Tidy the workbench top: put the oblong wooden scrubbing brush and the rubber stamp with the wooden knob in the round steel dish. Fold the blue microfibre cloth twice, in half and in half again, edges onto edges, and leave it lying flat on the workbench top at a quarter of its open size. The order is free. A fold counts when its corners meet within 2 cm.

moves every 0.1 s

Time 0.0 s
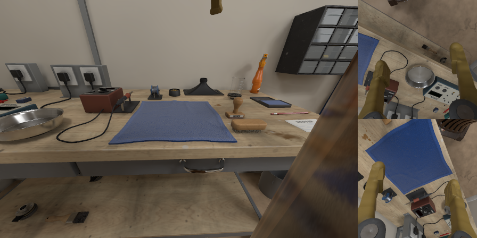C526 R511473337501600498433499425100e522400261 L429490277500600500434499425100e452404207

R501500498 L501500498
R504502498500499501500
R508507498501496502494
R517518496502492504500
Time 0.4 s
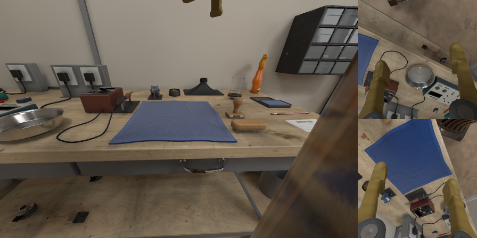C526 R513475336500600499435499424094e522399261 L429490277500600500434500425100e452404207

R527529495502486506495
R535538493503482508500e525493525
R540543492503479509495e524494529
R541545492504479509500e520497533
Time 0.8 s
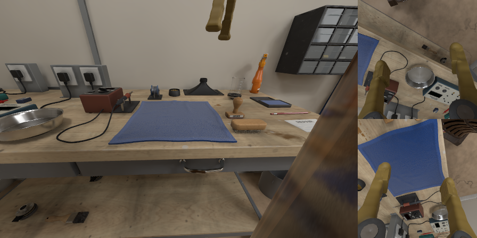C526 R522486335492600500450496414084e532396264 L429490277500600500434500425100e452404207

R541545492504478509495e519500538
R541543492505478510500e524502542
R542543492505478510495e529504547
R542543492505478510500e534508552
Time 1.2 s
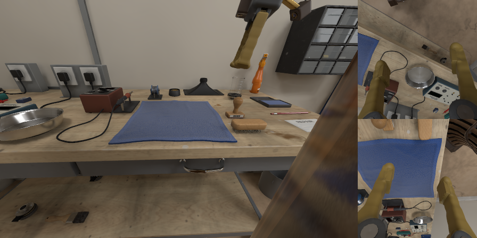C526 R537504332479598500477495403074e543395275 L429490277500600500434500425100e452404207

R542543493505478510495e538512555
R540542493505479509500e539517554
R538540493505480509500e537521551
R531532494504484507500e529521543
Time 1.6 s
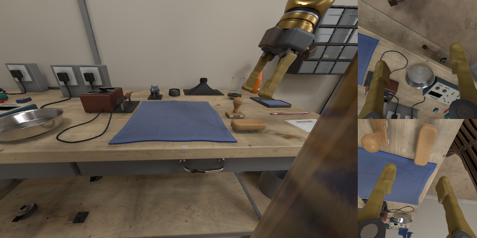C526 R550519330469595497501498400069e560400291 L429490277500600500434500425100e452404207

R523522496503488505500e518518533
R514512499502492503500e506512522
Re497507515
R503500500
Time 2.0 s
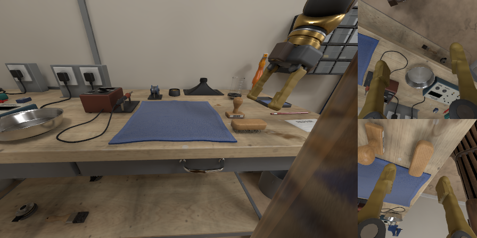C526 R554524329466594496510499401069e567404298 L429490277500600500434500425100e452404207

R502498500501500500500
hold
hold
hold
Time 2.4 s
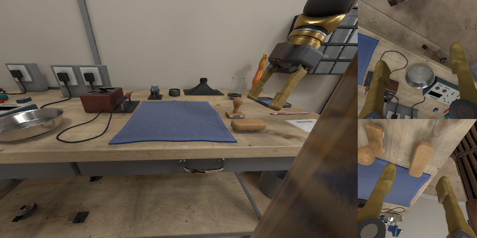C526 R555524329466594496510499400069e567404298 L429490277500600500434500425100e452404207

hold
R501497500
R502497500
hold
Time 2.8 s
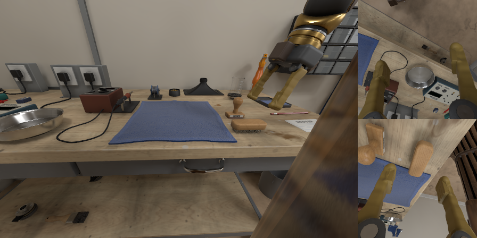C526 R555524329466594496510499400069e567404298 L429490277500600500434500425100e452404207

hold
hold
R499504499e488505514
R496512498501501501500e489509520
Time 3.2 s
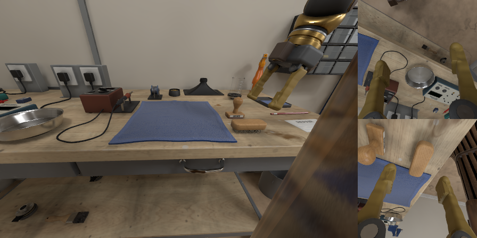C526 R554524329466594497510500400069e567404298 L429490277500600500434500425100e452404207

R491526496501503501500e499518530
R489539494500504500500
R487542495
R489539496
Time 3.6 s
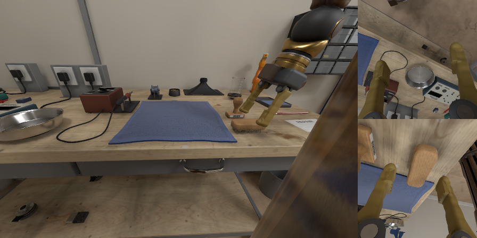C526 R550537328465594498506500400069e573410306 L429490277500600500434500425100e452404206

R492528498
R495519498
hold
R501504498
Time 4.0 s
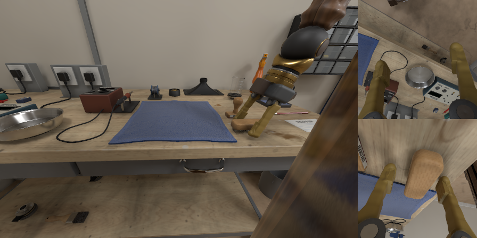C526 R548543328465594498506500400069e580418312 L429490277500600500434500425100e452404206

hold
hold
hold
hold
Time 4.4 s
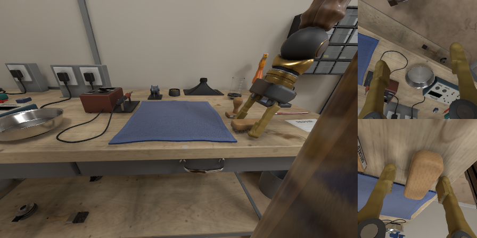C526 R548543328465594498506500400069e581418312 L429490277500600500434500425100e452404207

hold
R503500499
R504500498
hold
